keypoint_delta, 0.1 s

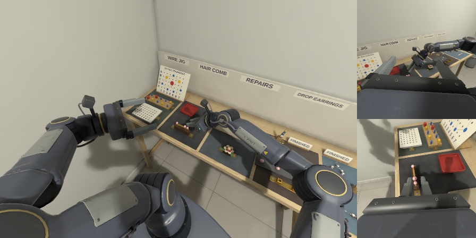R 64 546 481, -59 66 47, 61 -1 79, 23. L -105 324 329, 89 10 45, 43 12 -89, 110. Base. Camera 645, 0 73 68, 100 0 0

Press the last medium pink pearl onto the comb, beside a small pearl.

R546497466504497512508497509 L500500500500500500500500500 B500500500
